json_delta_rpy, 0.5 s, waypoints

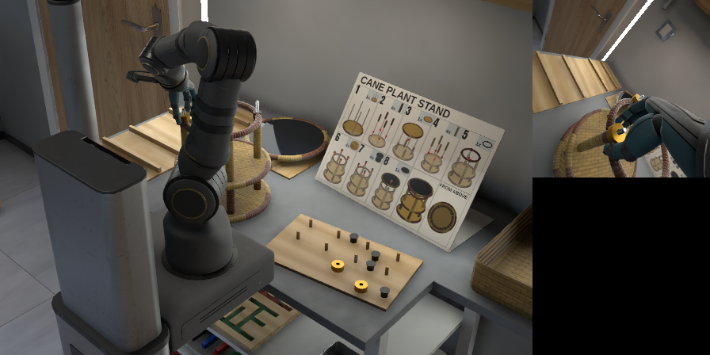R 293 295 245, -1 -1 -100, 95 32 -1, 34, tips 13 16 105, 18 63 106, 3 62 105. Base. Camera -671 -830 1005, 63 56 -53, 67 -74 1

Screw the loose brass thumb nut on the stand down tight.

{"arm": {"position": {"x": -0.7, "y": 0.8, "z": 1.2}, "rotation": {"roll": 0.2, "pitch": -0.4, "yaw": 75.6}, "thumb": {"thumb_x": 0.0, "thumb_y": 0.2, "thumb_z": 0.0}, "index": {"index_x": 0.0, "index_y": 0.1, "index_z": 0.0}, "middle": {"middle_x": 0.5, "middle_y": 0.2, "middle_z": 0.0}}, "base": {"forward": -0.1, "left": 0.0, "turn_left": 0.0}}
